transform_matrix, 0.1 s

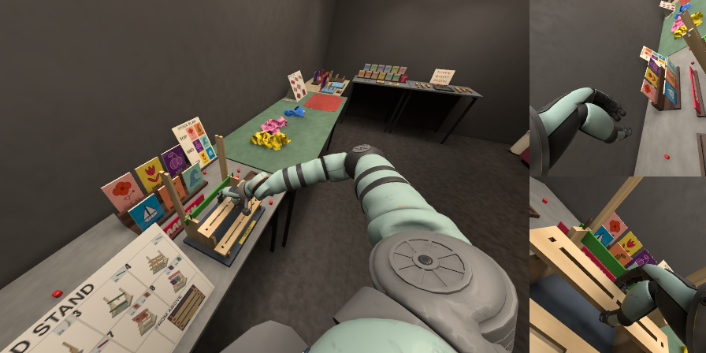R 542 -184 146, 22 14 -96, 83 50 26, 42, tips 12 10 104, 20 64 106, 5 65 105. L 451 323 439, 26 -5 -96, -93 25 -26, 18, tips 13 -24 105, 20 -54 105, 6 -54 105. Base. Head -33 38. Camera 89 -47 672, 63 -43 -64, -54 -84 3
right matrix: -0.516 0.828 0.220 0.542 0.857 0.496 0.143 -0.184 0.010 0.262 -0.965 0.146; gripper: 0.042; thumb: 0.012 0.010 0.104; index: 0.020 0.064 0.106; middle: 0.005 0.065 0.105
left matrix: -0.254 -0.932 0.260 0.451 -0.967 0.250 -0.049 0.323 -0.020 -0.264 -0.964 0.439; gripper: 0.018; thumb: 0.013 -0.024 0.105; index: 0.020 -0.054 0.105; middle: 0.006 -0.054 0.105
base: 0.000 0.000 0.000
head: -0.575 0.659

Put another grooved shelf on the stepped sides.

right matrix: -0.515 0.849 0.116 0.542 0.857 0.509 0.078 -0.183 0.007 0.140 -0.990 0.145; gripper: 0.027; thumb: 0.013 0.021 0.103; index: 0.020 0.060 0.104; middle: 0.005 0.061 0.104
left matrix: -0.254 -0.931 0.261 0.450 -0.967 0.250 -0.049 0.323 -0.019 -0.265 -0.964 0.439; middle: 0.006 -0.055 0.105
head: -0.573 0.660
